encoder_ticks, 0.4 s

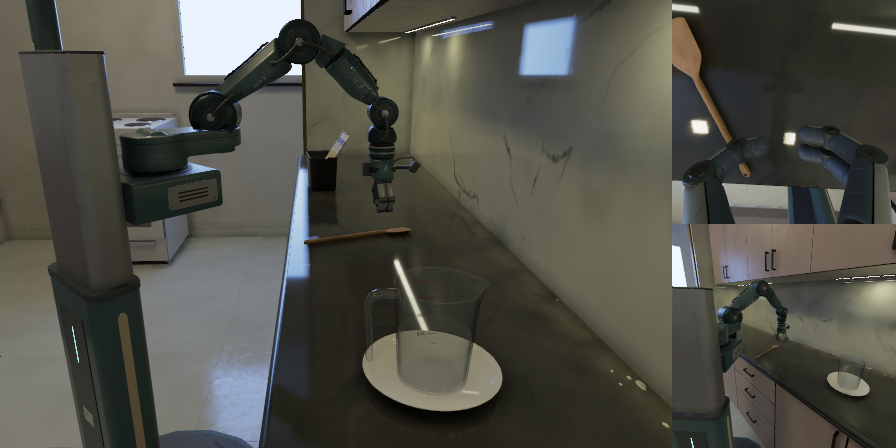R joints 12 33 43 94 -1 42 82, 456 -293 107, 0 -1 -100, -60 -80 1, 25, tips 0 -20 108, 10 18 109, -10 19 109. Torso joints 772. Camera -452 -981 444, 70 64 -31, 68 -74 0
2190,2422,2541,3116,2042,2528,2983,25,0,-20,108,10,18,109,-10,19,109,772

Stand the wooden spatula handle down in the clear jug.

2134,2331,2640,3010,2047,2544,3027,26,0,-21,108,10,19,109,-10,19,109,772
